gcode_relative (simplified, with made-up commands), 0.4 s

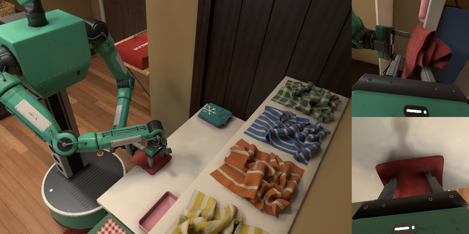R 588 118 803, 0 1 -100, 0 -100 -1, 70. L 498 121 793, 99 1 17, 17 2 -99, 46. Base. Camera 1158 -493 1812, -45 60 -66, 79 62 3

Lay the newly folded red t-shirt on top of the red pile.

T2 G91 G1 X2.5 Y0.1 Z-9.1 A0.0 B1.6 C0.0 S19.6
